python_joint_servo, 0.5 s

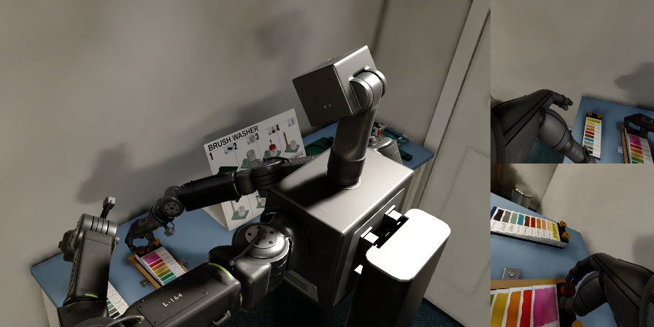R joints 57 -3 -86 35 71 -30 -7, 602 66 53, -1 1 -100, 71 71 0, 25, tips 13 20 104, 20 56 105, 5 59 105, -8 34 55, -18 33 50. L joints 91 90 -99 129 -118 49 -85, 461 303 331, 17 -56 -81, -84 -51 18, 81, tips 12 11 103, 20 -89 104, 5 -90 106, -8 -34 55, -18 -33 50. Torso joints 863. Base. Camera -281 721 1157, 51 -64 -58, -74 -66 8
right.servo_j([0.995, -0.046, -1.503, 0.606, 1.239, -0.515, -0.125])
right.gripper.move(0.025)
right.move_thumb(0.013, 0.020, 0.104)
right.move_index(0.020, 0.056, 0.105)
right.move_middle(0.005, 0.059, 0.105)
right.move_ring(-0.008, 0.034, 0.055)
right.move_little(-0.018, 0.033, 0.050)
left.servo_j([1.586, 1.576, -1.721, 2.251, -2.062, 0.849, -1.487])
left.gripper.move(0.081)
left.move_thumb(0.012, 0.011, 0.103)
left.move_index(0.020, -0.089, 0.104)
left.move_middle(0.005, -0.090, 0.106)
left.move_ring(-0.008, -0.034, 0.055)
left.move_little(-0.018, -0.033, 0.050)
torso.move(0.863)
base.move(0.000, 0.000, 0.000)

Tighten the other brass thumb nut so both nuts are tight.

right.gripper.move(0.002)
right.move_thumb(0.015, 0.042, 0.098)
right.move_index(0.018, 0.043, 0.102)
right.move_middle(0.005, 0.045, 0.101)
right.move_ring(-0.008, 0.034, 0.052)
right.move_little(-0.017, 0.033, 0.047)
left.move_thumb(0.012, 0.010, 0.103)
left.move_index(0.020, -0.089, 0.105)
